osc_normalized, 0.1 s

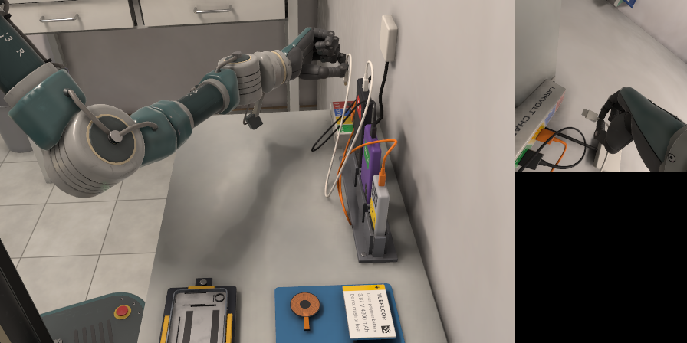R 678 -100 123, 92 -38 -12, 39 92 6, 0, tips 17 38 107, 19 52 108, 7 44 69, -10 41 61, -21 40 55. Base. Camera 253 -896 597, 22 75 -63, 94 -33 -6

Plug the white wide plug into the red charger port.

[0.010, -0.004, -0.022, 0.008, 0.015, 0.000, 0.99, 0.000, 0.000, 0.000, 0.000, 0.000, 0.000, 0.000, 0.000, 0.000, 0.000, 0.000, 0.000, 0.000, 0.000, 0.000, 0.000, 0.000, 0.000]
